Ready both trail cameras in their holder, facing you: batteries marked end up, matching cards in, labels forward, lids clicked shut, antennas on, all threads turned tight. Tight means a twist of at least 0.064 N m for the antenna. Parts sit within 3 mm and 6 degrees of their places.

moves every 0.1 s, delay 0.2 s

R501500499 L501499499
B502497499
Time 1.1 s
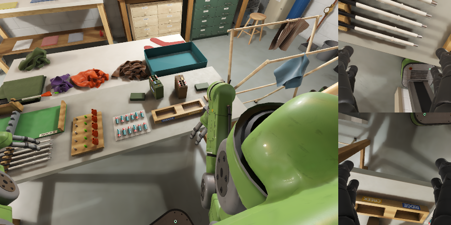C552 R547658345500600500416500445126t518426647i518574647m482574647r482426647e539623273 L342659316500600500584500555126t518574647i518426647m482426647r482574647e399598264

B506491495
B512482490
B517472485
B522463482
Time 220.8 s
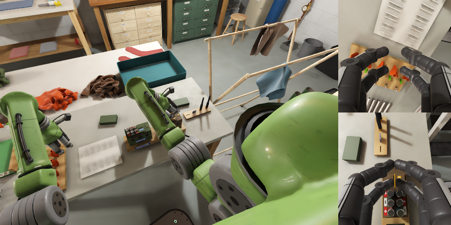C552 R509650369557579522539498408000t518494646i518507646m482507646r482493646e518610293 L394649322500600500569500428019t518518646i518483646m482482647r482517647e431603256

R501508498
R501509498
R501509499
R500505499
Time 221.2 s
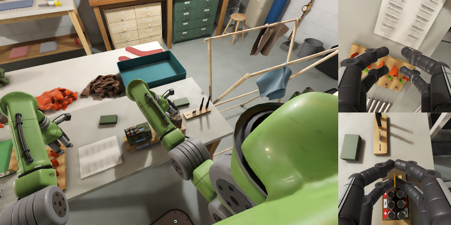C552 R509653369557579522539498408000t518494646i518507646m482507646r482493646e518611293 L394649322500600500569500428019t518518646i518483646m482482647r482517647e431603256

R500501499
hold
hold
hold
hold
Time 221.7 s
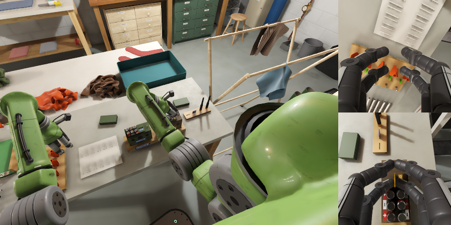C552 R509655369557579522539498408000t518494646i518507646m482507646r482493646e518613293 L394649322500600500569500428019t518518646i518483646m482482647r482517647e431603256

Rt500501500i500498499m500497499r500503499
Rt500497500i500502500m500501499r500499499
Rt500493500i500507500m500506500r500494500
Rt500492500i500508500m500507500r500493500
Rt500494501i500506501m500507501r500493501
Rm500504501r500496501
hold
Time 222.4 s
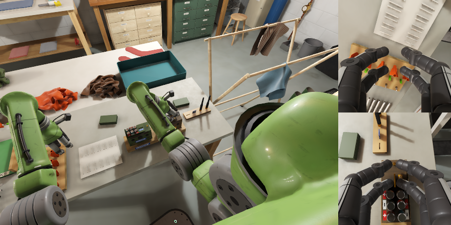C552 R509655369557579522539498408008t518488646i518512646m482512646r482489646e518613293 L394649322500600500569500428019t518518646i518483646m482482647r482517647e431603256

Ri500501500
hold
Rr500498500
R501491499
R501474499
R510468506r500500501
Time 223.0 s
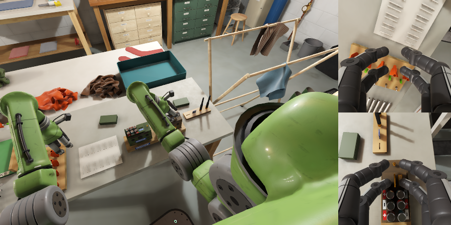C552 R509655369557579522539498408014t518485647i518515646m482515647r482486647e518613293 L394649322500600500569500428019t518518646i518483646m482482647r482517647e431603256

R525475518501500500500r500501500
R537485527
R542494531501499500500
R541506532
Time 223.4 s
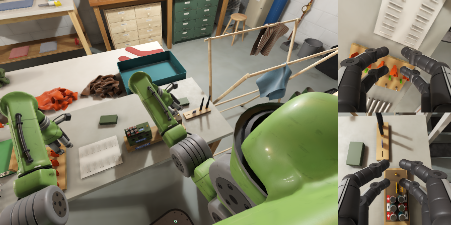C552 R514644373557579523539498408014t518485647i518515646m482515647r482484647e520608295 L394649322500600500569500428019t518518646i518483646m482482647r482517647e431603256

R537520529
R531532525502500500500
R524542519e508514509
R519548516
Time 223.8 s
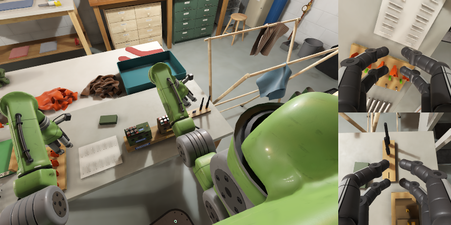C552 R531647387557579523539499408014t518485647i518515646m482515647r482485647e524611302 L394649322500600500569500428019t518518646i518483646m482482647r482517647e430603256

R517550515
R513538511
R506518504
R501504499
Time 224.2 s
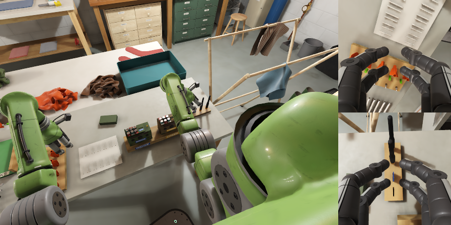C552 R541667396557579523539499408014t518485647i518515646m482515647r482485647e526617307 L394649322500600500569500428019t518518646i518483646m482482647r482517647e431603256

hold
R499499498500500501500
hold
hold
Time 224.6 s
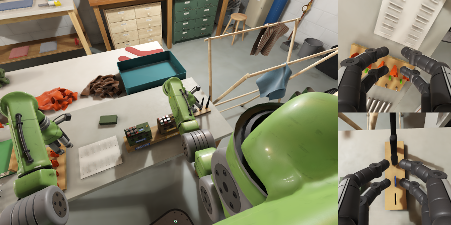C552 R542672397557579524539500408014t518485647i518515646m482515647r482485647e527619307 L394649322500600500569500428019t518518646i518483646m482482647r482517647e431603256

R499509498
R499517498500500499500
R500517498
R500512498
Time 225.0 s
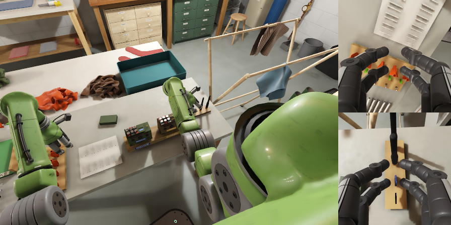C552 R542674397556579524539500408014t518485647i518515646m482515647r482485647e527619307 L394649322500600500569500428019t518518646i518483646m482482647r482517647e431603256

R500506498
hold
hold
Rt500504500i500498500m500496500r500503500
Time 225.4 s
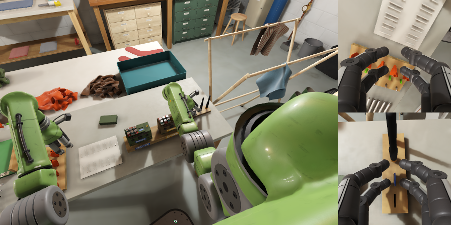C552 R542679396557579524539499408014t518485647i518515646m482515647r482485647e527621307 L394649322500600500569500428019t518518646i518483646m482482647r482517647e431603256

R501499499501499500500t500506500i500495500m500494500r500505500
Rr500505500
Rt500506500i500495500m500494500r500505500
R500498499t500506500i500495500m500494500r500505500
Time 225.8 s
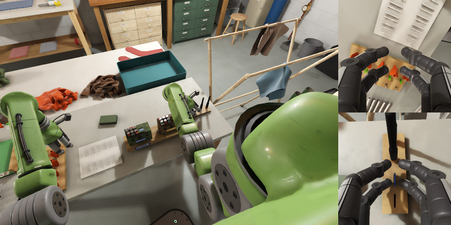C552 R542680396557579525540500408008t518489647i518513647m482512647r482488647e527621307 L394649322500600500569500428019t518518646i518483646m482482647r482517647e431603256

Ri500495500m500494500r500505500
Ri500495500r500505500
Rt500503499i500497499m500495498r500505498
Rt500504497i500495497m500494496r500506496
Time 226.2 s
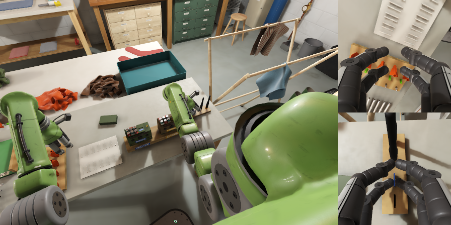C552 R542679397557579525540500408000t518494647i518508647m482507648r482492648e527621307 L394649322500600500569500428019t518518646i518483646m482482647r482517647e431603256

R500497499
R500487499m500494497r500505497
R498475497t500503499i500496498
R492461491
R486449486
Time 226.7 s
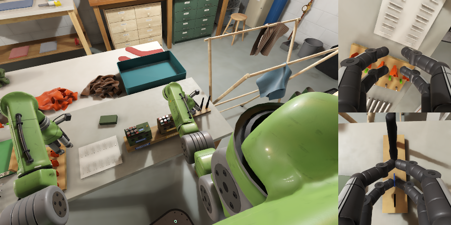C552 R542677397556579525540500408000t518495646i518508646m482507647r482492646e527621306 L394649322500600500569500428019t518518646i518483646m482482647r482517647e431603256

R483445483
R480445481
R472452477
R463463473
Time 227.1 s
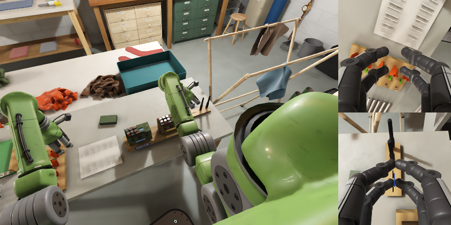C552 R537657392556579526540501408000t518495646i518508646m482507647r482492646e526615303 L394649322500600500569500428019t518518646i518483646m482482647r482517647e431603256

R456479470
R450492468
R448498467i500496498
R448501466
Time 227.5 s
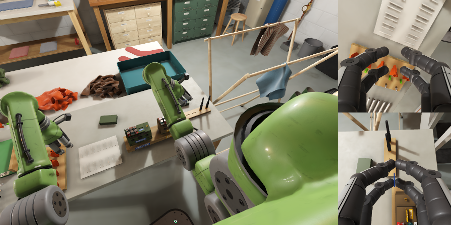C552 R521641381556579526540501409000t518495646i518508646m482507647r482492646e521608298 L394649322500600500569500428019t518518646i518483646m482482647r482517647e430603256

R448501467
R447502467498500500500
R446505470497500500500
R447509474496501499500t500502498
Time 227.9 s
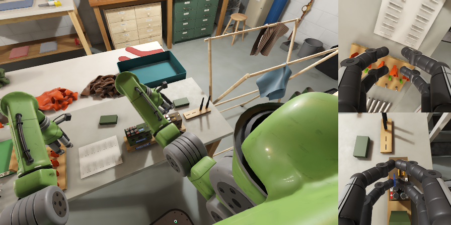C552 R499641367557578525540501408000t518495646i518508646m482507647r482492646e514605294 L394649322500600500569500428019t518518646i518483646m482482647r482517647e431603256

R451514478495501498500
R457517482494500498500i500497499
R475511489
Ri500497499
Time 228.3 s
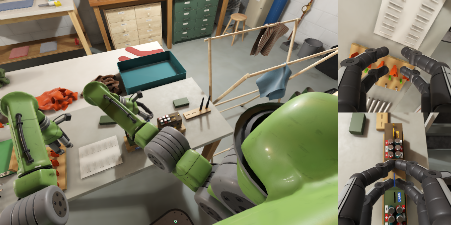C552 R476645356559578521539495408000t518495646i518508646m482507647r482492646e500599295 L394649322500600500569500428019t518518646i518483646m482482647r482517647e431603256

hold
hold
hold
R500500500
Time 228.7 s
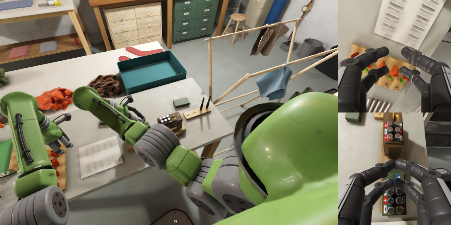C552 R470648353560578519540491409000t518495646i518508646m482507647r482492646e496598296 L394649322500600500569500428019t518518646i518483646m482482647r482517647e431603256

hold
R501501499
R502504498502501501500
R503506497503502502500
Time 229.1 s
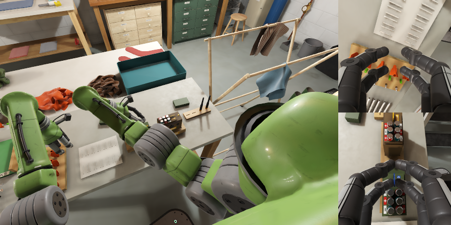C552 R469648353559578518540491409000t518495646i518508646m482507647r482492646e495598296 L394649322500600500569500428019t518518646i518483646m482482647r482517647e431603256

R502505498
R501505499
R501506500
R501508500e499502501
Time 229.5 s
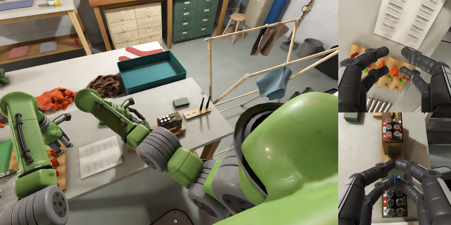C552 R470650352558579519538494408000t518495646i518508646m482507647r482492646e496601295 L394649322500600500569500428019t518518646i518483646m482482647r482517647e431603256

R501510499t500503499e499502501
R501508499
hold
hold
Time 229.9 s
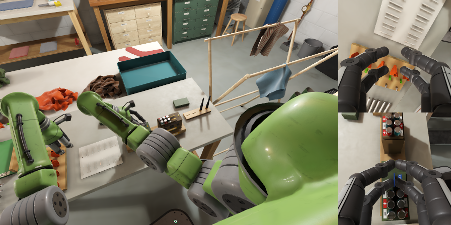C552 R470655353559579519538494408000t518495646i518508646m482507647r482492646e496603295 L394650322500600500569500428019t518518646i518483646m482482647r482517647e431603256

hold
hold
hold
hold
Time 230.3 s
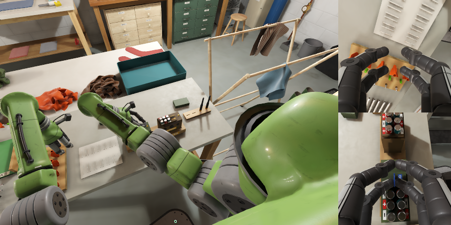C552 R470655353558579519538494408000t518495646i518508646m482507647r482492646e496604295 L394649322500600500569500428019t518518646i518483646m482482647r482517647e431603256

R502500499
hold
hold
Rt500502499
